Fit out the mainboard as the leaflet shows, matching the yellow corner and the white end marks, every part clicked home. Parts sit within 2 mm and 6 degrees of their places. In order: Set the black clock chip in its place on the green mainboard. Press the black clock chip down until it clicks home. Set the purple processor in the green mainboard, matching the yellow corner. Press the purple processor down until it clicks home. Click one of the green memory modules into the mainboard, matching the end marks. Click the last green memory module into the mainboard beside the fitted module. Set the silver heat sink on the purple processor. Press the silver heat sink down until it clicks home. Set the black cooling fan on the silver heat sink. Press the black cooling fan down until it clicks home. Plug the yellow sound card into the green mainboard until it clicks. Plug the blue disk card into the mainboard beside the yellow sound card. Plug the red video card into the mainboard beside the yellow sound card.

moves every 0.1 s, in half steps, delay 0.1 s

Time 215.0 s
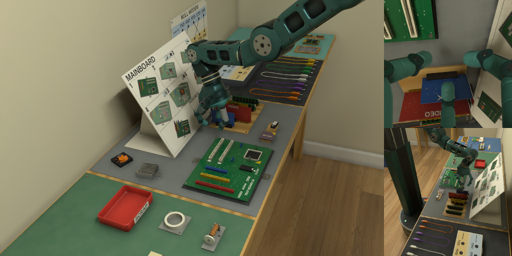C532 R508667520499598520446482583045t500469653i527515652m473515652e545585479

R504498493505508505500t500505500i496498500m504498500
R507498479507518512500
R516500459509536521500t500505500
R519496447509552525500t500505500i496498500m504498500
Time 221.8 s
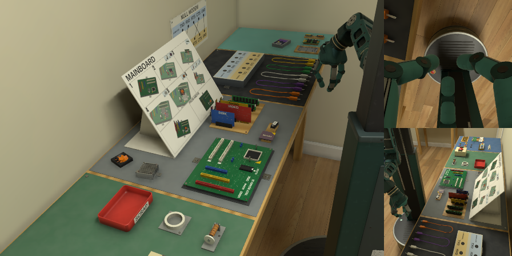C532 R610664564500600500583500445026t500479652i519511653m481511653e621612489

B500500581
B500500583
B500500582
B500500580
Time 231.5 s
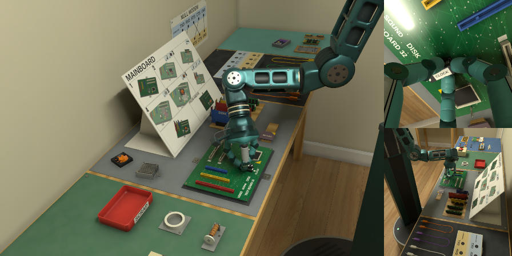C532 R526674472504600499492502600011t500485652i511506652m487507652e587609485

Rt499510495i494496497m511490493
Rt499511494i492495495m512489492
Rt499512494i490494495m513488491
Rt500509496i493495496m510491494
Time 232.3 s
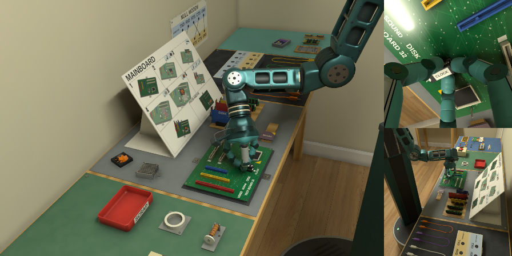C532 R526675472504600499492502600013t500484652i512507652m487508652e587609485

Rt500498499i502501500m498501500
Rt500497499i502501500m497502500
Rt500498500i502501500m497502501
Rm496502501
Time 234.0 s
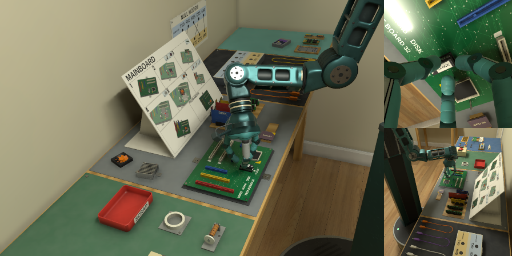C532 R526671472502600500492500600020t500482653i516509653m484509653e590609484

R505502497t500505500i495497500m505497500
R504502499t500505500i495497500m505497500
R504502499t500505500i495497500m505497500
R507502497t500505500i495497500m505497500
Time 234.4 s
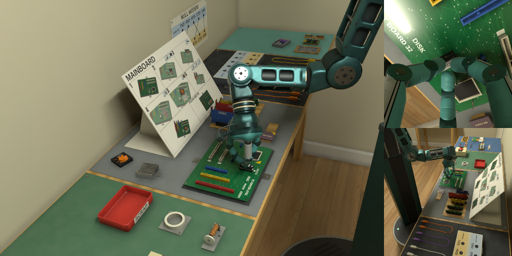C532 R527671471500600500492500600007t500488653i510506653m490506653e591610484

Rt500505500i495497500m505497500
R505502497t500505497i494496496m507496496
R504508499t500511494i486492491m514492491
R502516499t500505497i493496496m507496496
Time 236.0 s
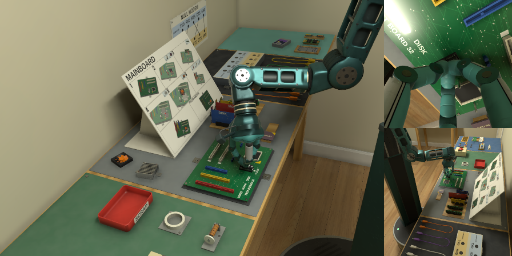C532 R528672470499600500492500600000t500494651i505503651m495503651e592610484

R500486500t500504493i487493486m513492486
R504480509500504500500t500474501i520512500m480512500
R510478519500506500500t500468502i529517501m471517501
R519484531500510500500t500471503
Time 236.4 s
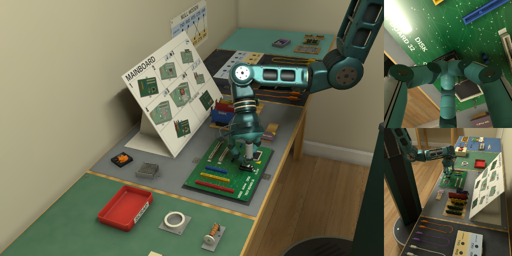C532 R528670471500600500493500600000t500490649i507504649m494504649e593610484

R525490541500512500500i517510502m483510502
R528496548500516500500t500495500
R529498550500518498500
R529500552500522498500
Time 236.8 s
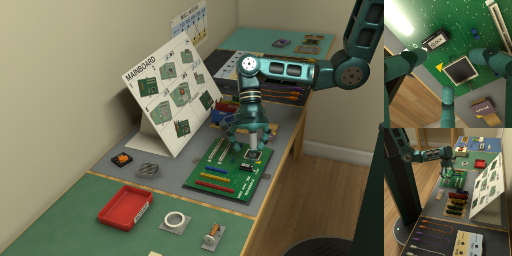C532 R533667479499600499501501600060t500462652i533519652m467519652e598611485

R529500552502522500500
R529500552502522500500
R531500552502522500500
R531502552500522498500
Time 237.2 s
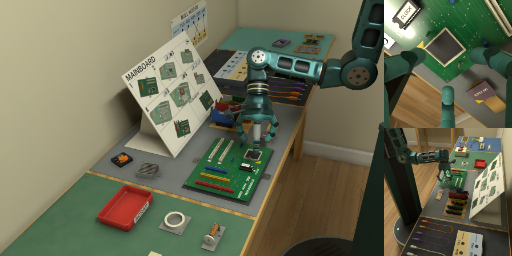C532 R539667489499600500517500599061t500461652i533519652m467519652e604612485

R531502552500522498500
R529500552500522498500
R529500550502520500500
R528500548502516500500
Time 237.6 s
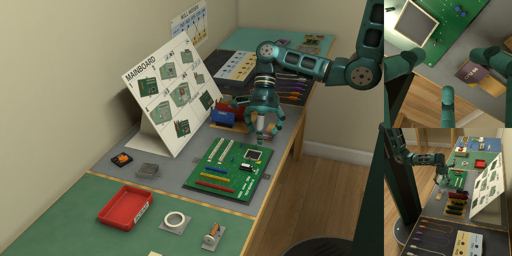C532 R545667500500600499532501595061t500461652i533519652m467519652e608612484

R524502545502514499500
R518508535500512498500
R513516524500508500500
R507518512500504500500
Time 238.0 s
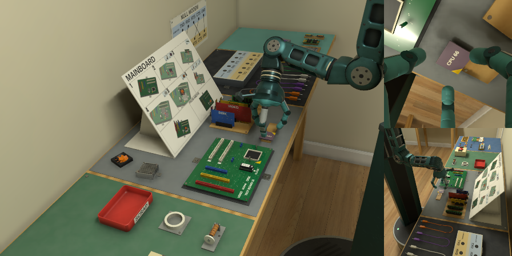C532 R550668509500600500542500591061t500461652i533519652m467519652e609612484

R503516505
R500512500
hold
hold
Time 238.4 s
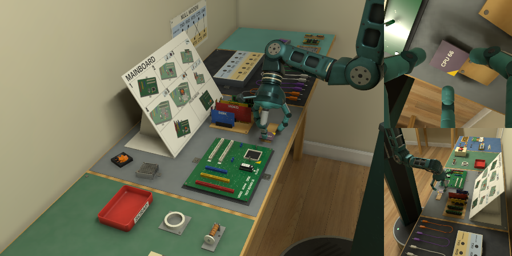C532 R551671511500600500544500590061t500461652i533519652m467519652e609612484

hold
R500508502
R500516502502500500500
R500522502
R498522500
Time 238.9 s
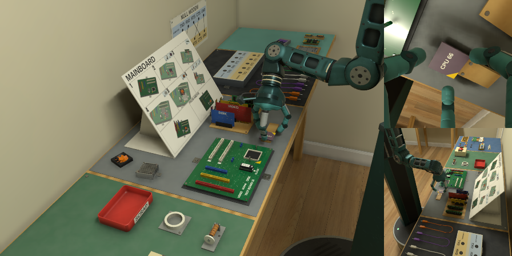C532 R551673511500600500544500590061t500461652i533519652m467519652e609612484

R500518500
R500512502
hold
hold
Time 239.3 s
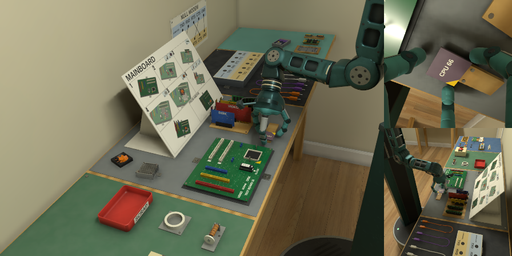C532 R551677511500600501544499590061t500461652i533519652m467519652e609612484

R500500500
hold
Rt500503500i498499500m502499500
R500500498t500508500i493496500m507496500
Rt500512500i490494500m510494500
Rt500512500i490494500m510494500
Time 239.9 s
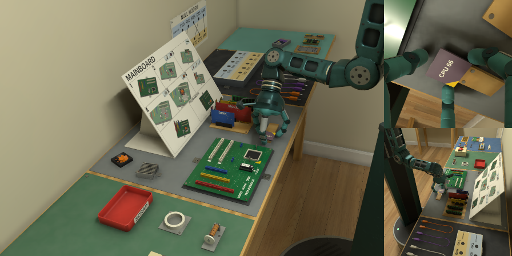C532 R551677511500600501544499590050t500468653i529517653m471517653e609612484

Rt500500499i499499499m501499499
Rt500501498i494496497m506496497
Rt500505497i488493495m512493495
Rt500509497i486492495m514492495
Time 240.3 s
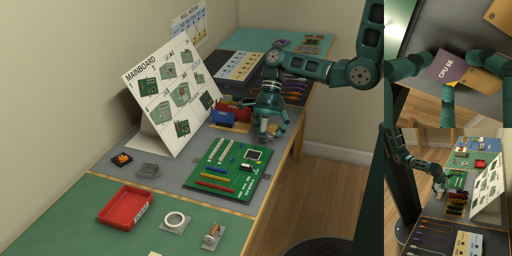C532 R551677511500600501544499590047t500470652i529516652m472516652e609612484

hold
Rt500506498i487492495m514492495
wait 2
R500490500500496500500
R500480498501490502500
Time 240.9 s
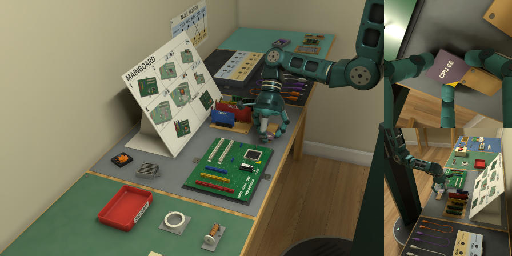C532 R551677511500600501544499590045t500472651i528516652m472516652e609612484

R499476496505474512500
R498480491513458522500
R497482487522436530500
R496482483529420532500
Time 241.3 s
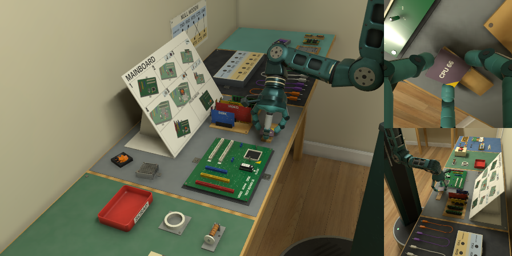C532 R550673510489599506523497597045t500472651i528516652m472516652e611612482

R494482482534410529500
R492484482540404522500
R492486482542404514500
R490486481544404506500
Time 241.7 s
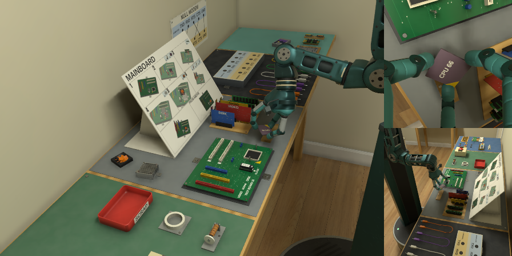C532 R548668506461591516456467583045t500472651i528516652m472516652e619611477

R490488481545404500500i486493495m514493495
R488490481545404494500i486493495m514493495
R488492481546406488500i486493495m514493495
R488492483544406486500i486494495m514493495
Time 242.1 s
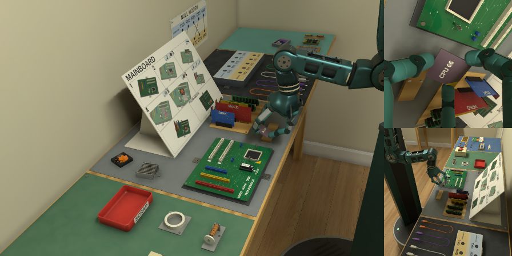C532 R546666503454587515419452532045t500472651i528516652m472516652e621611479

R488494483543404483500i486494495m514494495
R486496482541404481500i486494495m514494495
R486498480539406476500i486494495m514494495
R488500481534406469500i486494495m515494495
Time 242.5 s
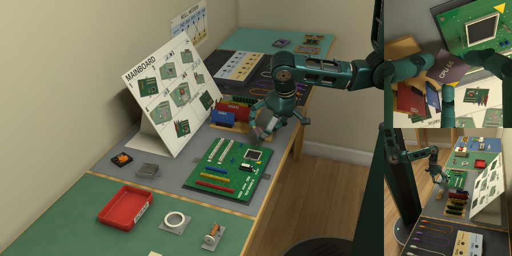C532 R543665499456589510416464459045t500472651i528516652m472516652e620611482

R486500482527406463500i486494495m515494495
R483500484522404460500i486494495m515494495
R485502484514406456500i486494495m515494495
R486502482507406452500i486494495m515494495
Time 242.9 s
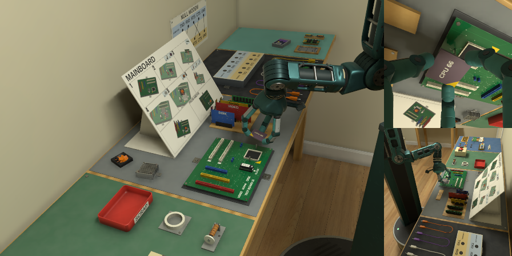C532 R541666495476597504458493410045t500472651i528516652m472516652e614612483

R486502480505404462500i485494495m515494495
R486504480504400476500i485494495m515494495
R491508479503398488500i485494495m515494495
R489508479501396496500i485494495m515494495
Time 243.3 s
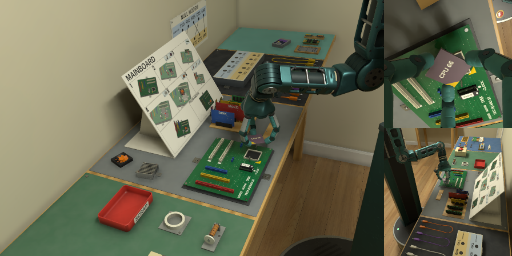C532 R538667491500600500525500403045t500472651i528516652m472516652e608612483

R489510477500396500500i485495495m515494495
R489514479500404502500i485495495m515494495
R492520484500426502500i485495495m515495495
R496522493500452502500i485495495m515495495
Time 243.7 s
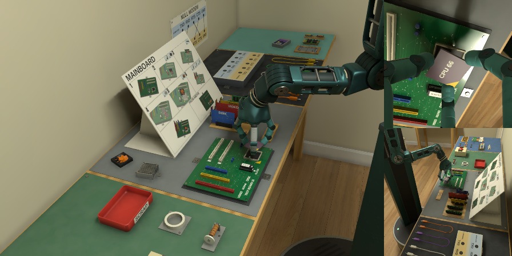C532 R536669487500600501581500442045t500472651i528516652m472516652e615612483

R499516498500476500500i485495495m515495495
Ri485495495m515495495
Ri485495494m515495494
R502500500498500501500i485495494m515495494
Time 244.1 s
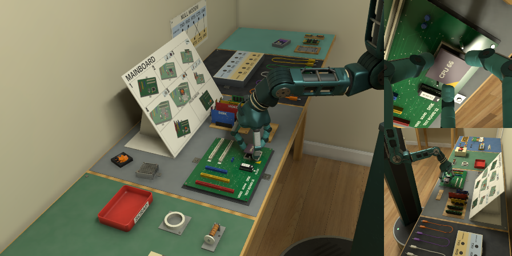C532 R535672486500600501590500456045t500472651i528516652m472516652e617612483

Rt500505498i485495495m515495495
Ri485495495m515495495
Ri485495495m515495495
R500508500i485495495m515495495
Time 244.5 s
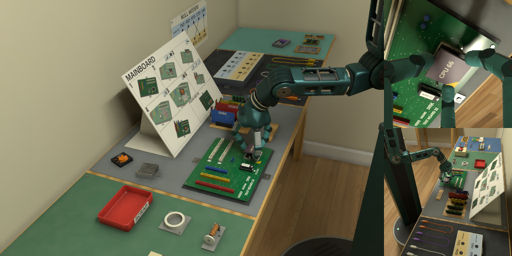C532 R535672486500600500590500456045t500472651i528516652m472516652e617611483

R500514498i485495495m515495495
R500516498i485495495m515495495
R500514500498500500500i485495495m515495495
R500510500i485495495m515495495
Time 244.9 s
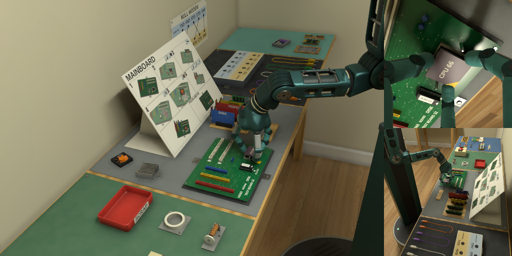C532 R535675486500600500590500456045t500472651i528516652m472516652e617612483

R500506500i485495495m515495495
Ri485495495m515495495
R500502500i485496496m515495495
Ri485496496m516495495
Ri485496496m516495495
Rt500504499i489497497m512496496
Rt500501500i496499499m504499499
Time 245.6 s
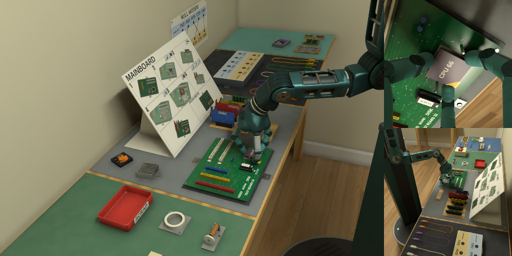C532 R535675486500600499590500456045t500472651i528516652m472516652e617612483

Rt500499500i501500500m499500500
Rt500499500m499501500
Rt500498500i502501500m499501500
Rt500498500i502501500m498501500
Rt500497500i503502500m497502500
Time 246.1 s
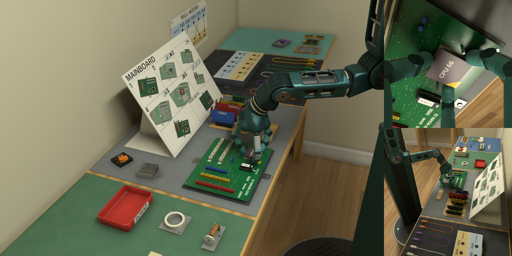C532 R535675486500600499590500456049t500470651i529517652m470517652e617612483

Rt500497500i504502500
Rm497502500
Rm497502500
Ri503502501
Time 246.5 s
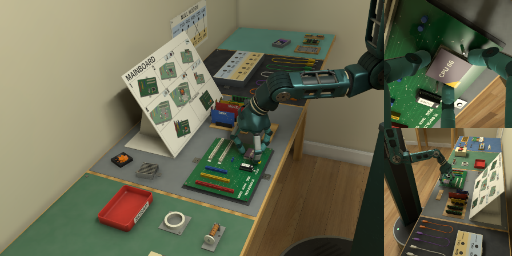C532 R535675486500600499590500456054t500467651i532518651m468518652e617612483

hold
R500500500
R500492500m500500501
R500486500i502501501m502499500
R500482500t500498500i499500500m502499500
R500484500t500497500
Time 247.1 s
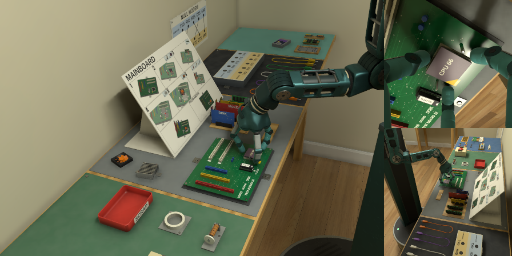C532 R535674486500600499590500456058t500466651i534520652m467519652e617612483

R500490500t500497501
R500496500t500498501m500500501
Rt500498501
hold
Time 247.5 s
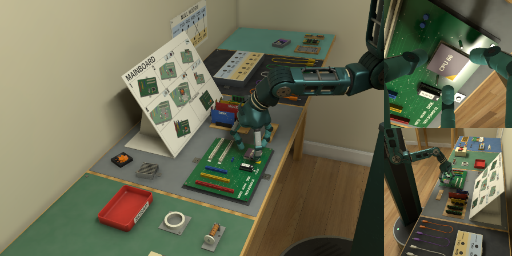C532 R536672486500600499590500456059t500462653i533519652m468519653e617611483

Rt500503500i498499500m502499500
Rt500505500i496498501m505497500
Rt500505500
Rt500505500i496498500m505497500
Rt500505500i495497500m505497500
Rt500505500i495497500m505497500
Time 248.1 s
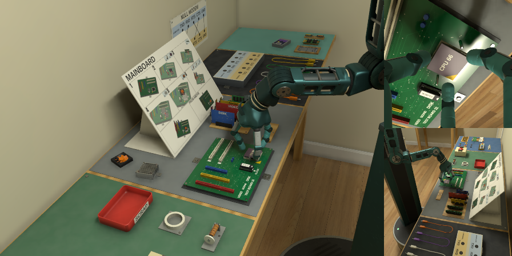C532 R536672486500600499590500456049t500468652i530517653m472516653e617611483

Rt500505500i496497500m505497500
Rt500505500i495497500m505497500
Rt500505500i495497500m505497500
Rt500505500i495497500m505497500
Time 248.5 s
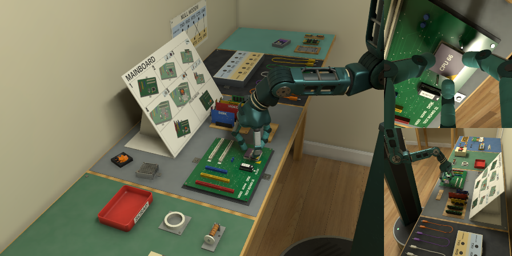C532 R535672486500600499590500456036t500474652i524514653m478513653e617611483

Rt500505500i495497500m505497500
Rt500505500i495497500m505497500
Rt500505500i495497500m505497500
Rt500505500i495497500m505497500
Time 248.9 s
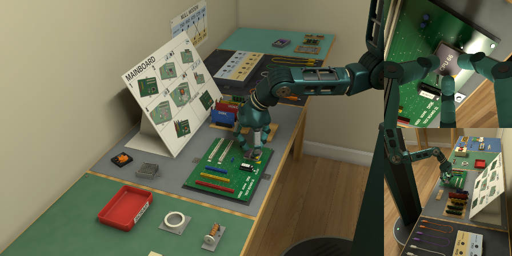C532 R535672486500600499590500456024t500480652i519511653m483510653e617611483

Rt500505500i495497500m505497500
Rt500505500i495497500m505497500
Rt500505500i495497500m505497500
Rt500505500i495497499m506497499
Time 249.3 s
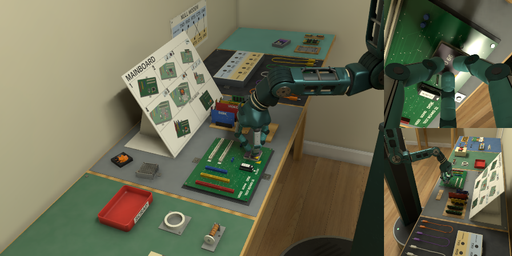C532 R535672486500600499590500456011t500486652i513508653m489506653e617611483

Rt500505500i495497499m506497499
Rt500505500i495497500
Rt500505500
R500500500502500500500t500502499i499499499
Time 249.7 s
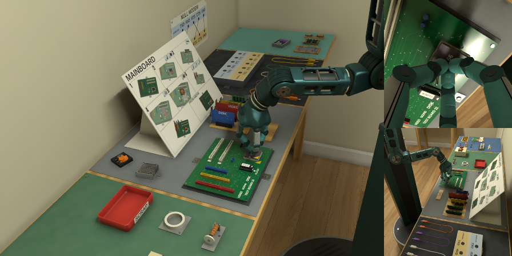C532 R535672486500600499590500456001t500491653i508505653m493504653e617611483

R500502500t500506497i494497496m508496496
hold
R500502500
R498502500
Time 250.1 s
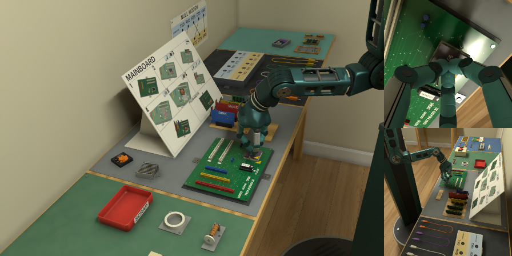C532 R535672486500600500590500456000t500492653i507504653m494504653e617611483

R498504500
R500506502
R500510502
R502512500500498498500t500505498m506496497
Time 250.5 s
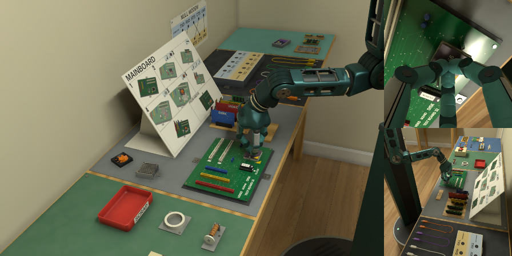C532 R535673486500600500590500456000t500492653i507504653m494504653e617611483

R502514500t500512493i486492491m515491490
R502518500500496498500t500528481i467481472m533481470
R501520502500496498500t500540466i456475448m545474445
R501522502500496498500t500541463i456475444m545474441
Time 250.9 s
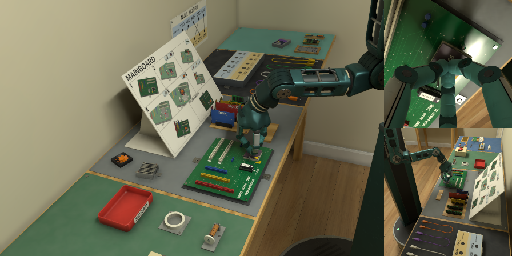C532 R535673486500600500590500457000t500494652i506503652m495503652e617611483

R501522502t500540464
R501526502i457475445m545474442
R501530502
Rm545474443
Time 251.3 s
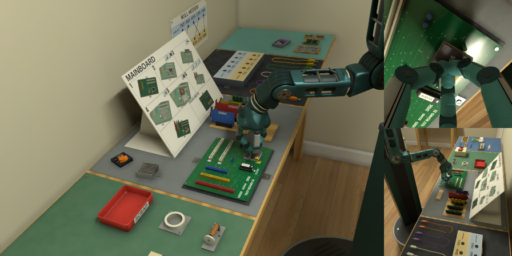C532 R535673486499600500591501459000t500495651i505503651m495503652e616611483

hold
R501518502
R501508502
R503506503
